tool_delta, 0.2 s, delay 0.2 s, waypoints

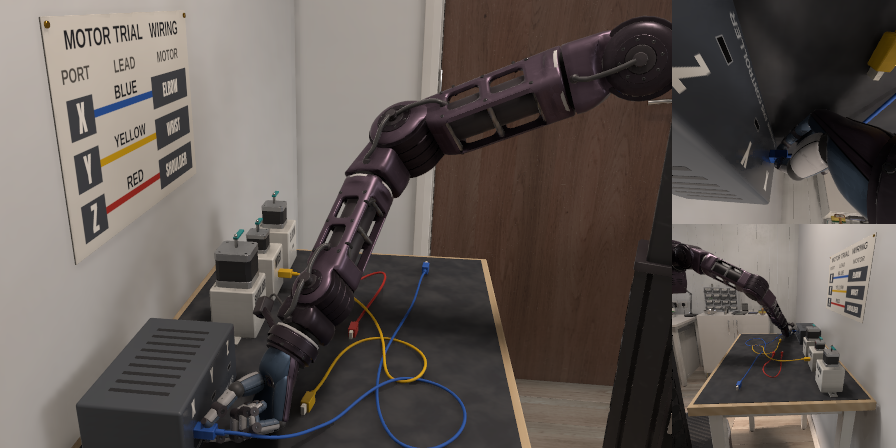R -140 457 593, -79 6 -61, 21 96 -18, 0, tips 9 33 103, 14 50 105, 6 37 54, -8 33 49, -17 32 46. Base. Camera 497, 0 34 94, 100 -1 0

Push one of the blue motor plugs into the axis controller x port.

R500500498500500502517t505487501i498508499m500500505r500501507l500500503 B500500500
